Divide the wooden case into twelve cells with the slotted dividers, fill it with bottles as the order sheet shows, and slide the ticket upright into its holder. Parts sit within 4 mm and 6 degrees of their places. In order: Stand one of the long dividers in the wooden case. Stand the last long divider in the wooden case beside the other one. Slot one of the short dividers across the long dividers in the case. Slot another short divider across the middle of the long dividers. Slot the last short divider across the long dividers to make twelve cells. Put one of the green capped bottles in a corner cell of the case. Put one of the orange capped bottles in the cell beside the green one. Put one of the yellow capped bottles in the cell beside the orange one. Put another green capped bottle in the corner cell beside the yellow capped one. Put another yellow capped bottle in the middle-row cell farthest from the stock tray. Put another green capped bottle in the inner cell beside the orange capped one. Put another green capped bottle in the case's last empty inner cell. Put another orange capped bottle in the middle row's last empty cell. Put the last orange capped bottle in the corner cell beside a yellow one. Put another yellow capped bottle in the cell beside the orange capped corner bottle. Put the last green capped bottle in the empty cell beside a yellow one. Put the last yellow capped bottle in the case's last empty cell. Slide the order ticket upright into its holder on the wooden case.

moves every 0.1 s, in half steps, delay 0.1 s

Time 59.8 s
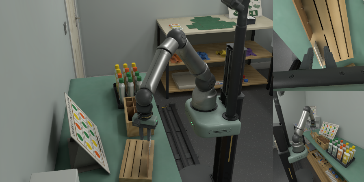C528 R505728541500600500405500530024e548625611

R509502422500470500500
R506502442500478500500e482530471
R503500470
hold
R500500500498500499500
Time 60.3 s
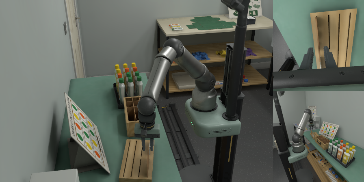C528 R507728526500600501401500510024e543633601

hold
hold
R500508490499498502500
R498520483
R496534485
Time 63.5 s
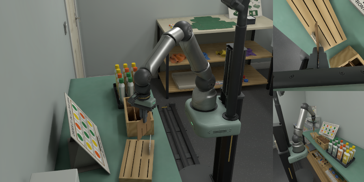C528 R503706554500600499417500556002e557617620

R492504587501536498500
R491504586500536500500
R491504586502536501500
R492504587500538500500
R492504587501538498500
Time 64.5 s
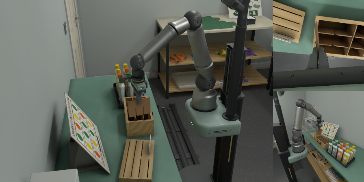C528 R498708601500600500474500596002e572609636

R495502554500522500500
R497500530500512500500
hold
hold
hold
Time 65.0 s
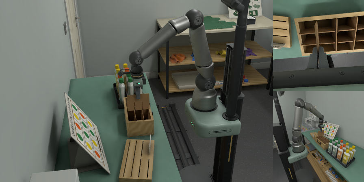C528 R497709614500600500491500600002e574608638

hold
hold
hold
R498502499
hold
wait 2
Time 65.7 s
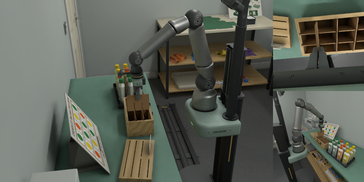C528 R497709613500600500491500600002e573608638

R502508501
R502516501
R502520501
R500522500
R500522500
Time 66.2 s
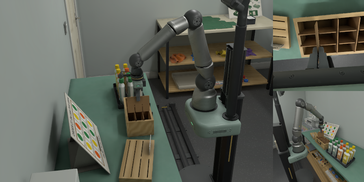C528 R497713613500600500491500600002e572609638

R500524500
R500528500
R500534500
R500536500
R500536500
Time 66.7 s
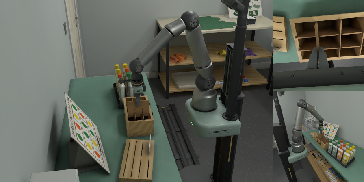C528 R497721613500600500491500600002e568610637

R500536500
R500536500
R500540500
R500544500
R500540500
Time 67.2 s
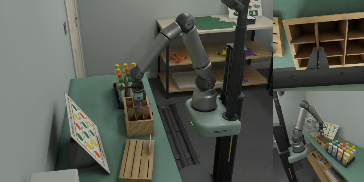C528 R497731613500600500491500600002e562612636

R500532500
R502520501
R500510500
R500504500
hold
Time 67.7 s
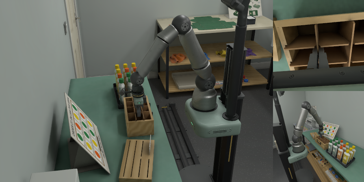C528 R497737613500600500491500600002e557614634

hold
R500500500500500500522
hold
hold
hold
hold
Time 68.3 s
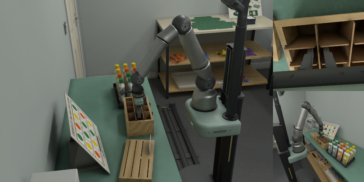C528 R497737613500600500491500600024e557614634

hold
hold
R500478500
R500452500
R500422500
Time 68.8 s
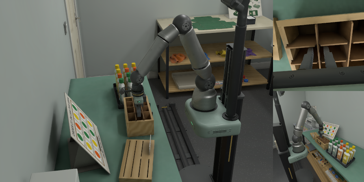C528 R497734613500600500491500600024e558614635

R500402500
R500392500
R500398507500500500530
R500426540
R503458575501498498500
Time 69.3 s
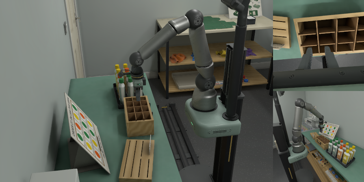C528 R497708615499600500490500600045e573608638

R505484596
R503498602500498500500
R503502605500498500500
R505502604500496500500
R505502604
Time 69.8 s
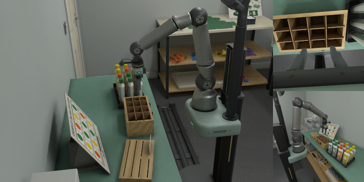C528 R498705642500600500488500599054e580607642

R505502604
R503502602503498500500
R503502602
R505504604500498500500
R505504599500498500500
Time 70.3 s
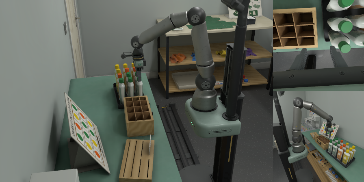C528 R499705670500600500486500599054e578607646

R503502580
R502500554
R501500528502498501500
hold
hold
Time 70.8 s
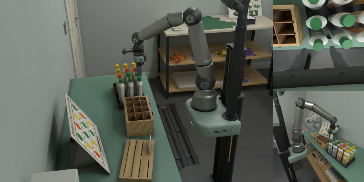C528 R500706686499600500484500599054e574608650

hold
R498520499
R498540499500500497500
R498548499500498497500
R498540499
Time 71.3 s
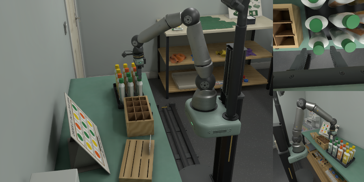C528 R499711686501600500484500599054e571609651

R500524500
hold
hold
R500500500500500500460
R500500500500500500460
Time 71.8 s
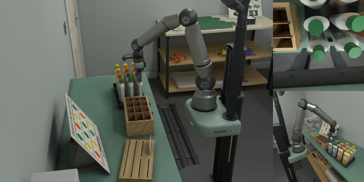C528 R499716686501600500484500599053e568610652

R500500500500500500461
hold
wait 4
R500480500
R500460500
R500434500
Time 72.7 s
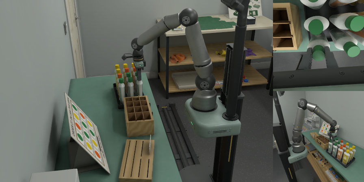C528 R499713686501600500484500599028e569610651

R500412500
R501402498
R499406494
R493428462500502500500
R487452428
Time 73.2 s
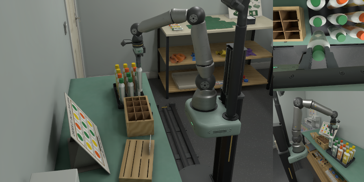C528 R499690684501600500484500599028e578607649

R485472406500502500500
R483484402
R484490398499502502500
R484492398499502502500
R484494398500502500500
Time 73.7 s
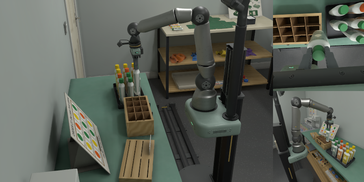C528 R495684658500600500486500599028e583607645

R483494400500502500500
R483496400500504500500
R486496399
R484498398499502502500
R483498400499502502500
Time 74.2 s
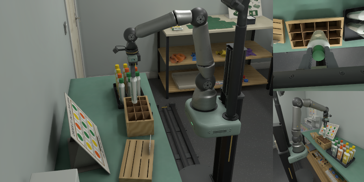C528 R491683630500600501489499599028e580607642

R485500401
R484500405498502499500
R489498424
R493498447
R496498475
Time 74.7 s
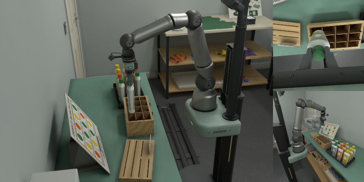C528 R487683606501600500490500600028e572609637

R499500492
hold
hold
R499516502
R499534502
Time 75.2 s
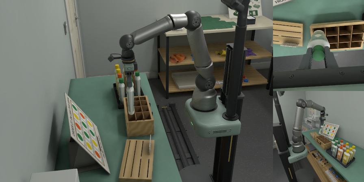C528 R487683604500600500490500600028e570609636

R502546501
R502552501
R500562500
R500572500
R500574500
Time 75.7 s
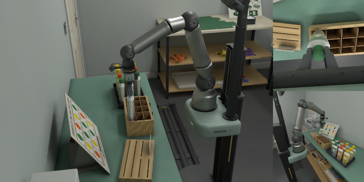C528 R487699604500600500490500600028e567610636

R500568500
R500554500
R502536501
R502516501
hold
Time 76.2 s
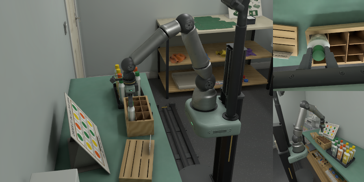C528 R487714604500600500490500600028e561612634

hold
R500500500502502501526
hold
R500500500500500500500
hold
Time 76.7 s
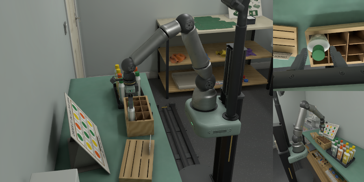C528 R487714604500600500491500600054e561612634

hold
hold
R500476500
R500454507
R493454540500498500500
R483468575
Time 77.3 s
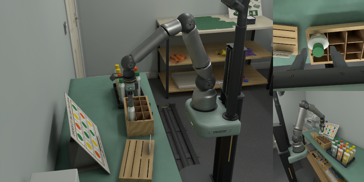C528 R487709605500600500491500600054e563612635

R481484596500498500500
R481496601500496500500
R481502606
R481502606500498500500
R480500603500496500500
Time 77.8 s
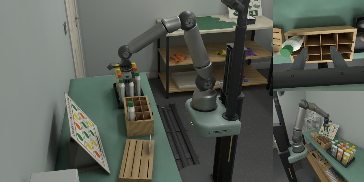C528 R482705630500600500488500599054e565611641

R480502603
R479502604500498500500
R479502604500498500500
R480502603502496501500
R480502603502496501500
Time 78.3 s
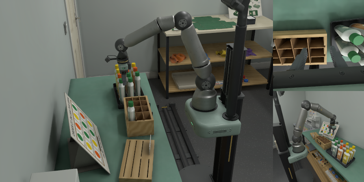C528 R476705658500600499486501599054e559613648

R482502604
R479502604500498500500
R480502603500496500500e468524546
R481502598e471524546
R485502579502498501500e476520535
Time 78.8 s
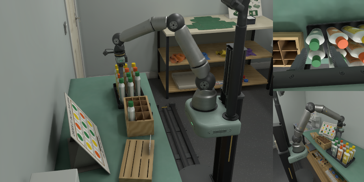C528 R471705687500600499482501598054e551618658

R489500554
R496500529
hold
hold
hold
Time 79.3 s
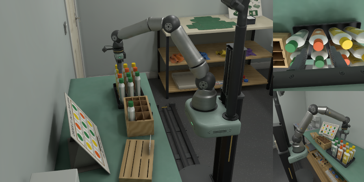C528 R468706700500600500481500598054e547621664

R496520499
R496540499501500498500
R496548499
R498542499500502500500
R501526498
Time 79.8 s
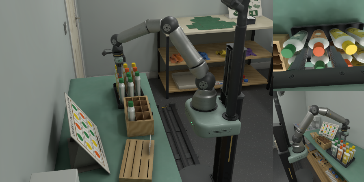C528 R467713700501600500481500598054e545623664

hold
hold
R499498502500500500460
R499500502500500500460
R502500501500500500460
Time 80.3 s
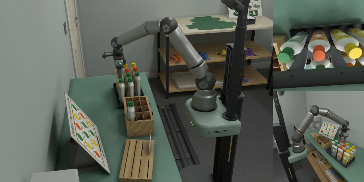C528 R468716699500600500482500598045e544624665

R503500500500500500490
R500500500500500500490
R500500500500500500490
hold
hold
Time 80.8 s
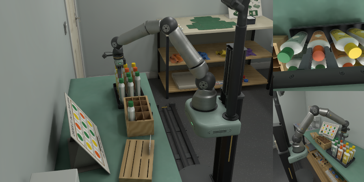C528 R468716700500600500482500598028e544624665

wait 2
R500480500
R500454500
R500424500
R500402500
R500392500
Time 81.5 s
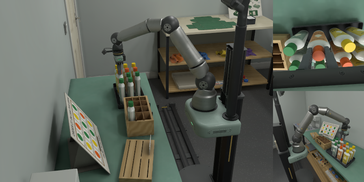C528 R468707700500600500482500598028e546622664

R500394500
R500394497
R501394488500502500500
R505396476
R510404460502502501500
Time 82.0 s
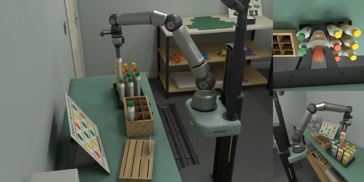C528 R468677698501600500483500599028e550619662

R513424437500504500500
R517446415
R521472403500502500500
R524492398
R524500395500502500500
